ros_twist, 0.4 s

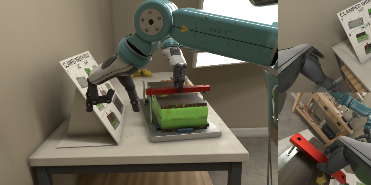R 490 111 945, 3 2 -100, -30 96 1, 12, tips 15 28 124, 16 66 125, 6 45 63. L 610 447 977, 6 -33 -94, -99 -14 -1, 62, tips 15 5 124, 15 -99 125, 6 -43 74. Base. Camera 426 947 1136, 23 -94 -24, -97 -22 -5

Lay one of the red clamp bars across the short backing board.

right_twist: {linear: {x: 0.002, y: -0.002, z: -0.019}, angular: {x: 0.00, y: 0.00, z: 0.00}}
right_gripper: {position: 0.000}
right_thumb: {thumb_x: 0.000, thumb_y: 0.000, thumb_z: 0.000}
right_index: {index_x: 0.000, index_y: 0.000, index_z: 0.000}
right_middle: {middle_x: 0.000, middle_y: 0.000, middle_z: 0.000}
left_twist: {linear: {x: 0.000, y: 0.000, z: 0.000}, angular: {x: 0.00, y: 0.00, z: 0.00}}
left_gripper: {position: 0.062}
left_thumb: {thumb_x: 0.000, thumb_y: 0.000, thumb_z: 0.000}
left_index: {index_x: 0.000, index_y: 0.000, index_z: 0.000}
left_middle: {middle_x: 0.000, middle_y: 0.000, middle_z: 0.000}
cmd_vel: {linear: {x: 0.000, y: 0.000}, angular: {z: 0.000}}
